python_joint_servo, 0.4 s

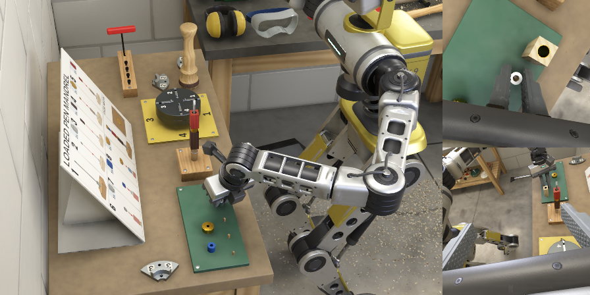R joints 103 44 -58 79 -40 93 -33, 419 -126 391, -14 83 -54, 99 9 -11, 110. L joints 80 59 -82 96 -80 73 -43, 479 233 31, 9 -38 -92, -97 -22 0, 15. Torso joints 347. Base. Camera 819 1247 1146, -24 -71 -66, -96 29 3
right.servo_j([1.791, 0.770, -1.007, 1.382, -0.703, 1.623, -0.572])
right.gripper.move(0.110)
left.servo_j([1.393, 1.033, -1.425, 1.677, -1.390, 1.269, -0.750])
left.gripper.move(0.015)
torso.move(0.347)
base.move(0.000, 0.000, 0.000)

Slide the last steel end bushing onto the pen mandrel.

left.servo_j([1.406, 1.034, -1.417, 1.680, -1.383, 1.287, -0.744])
left.gripper.move(0.000)
